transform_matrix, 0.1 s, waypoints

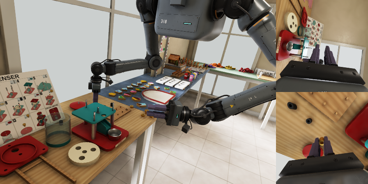R 276 -369 82, 0 -1 -100, 50 86 -1, 17. L 327 113 238, 70 -71 0, 0 0 100, 20. Base. Camera 844 502 550, -69 -63 -35, -70 70 12
right matrix: -0.864 0.503 0.003 0.276 0.503 0.864 -0.008 -0.369 -0.006 -0.006 -1.000 0.082; gripper: 0.017
left matrix: 0.715 -0.003 0.699 0.327 0.699 0.003 -0.715 0.113 0.000 1.000 0.005 0.238; gripper: 0.020
base: 0.000 0.000 0.000

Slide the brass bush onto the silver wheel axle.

right matrix: -0.864 0.503 -0.001 0.302 0.503 0.864 0.002 -0.331 0.002 0.001 -1.000 0.131; gripper: 0.008
left matrix: 0.714 -0.005 0.700 0.327 0.700 0.009 -0.714 0.113 -0.003 1.000 0.010 0.237
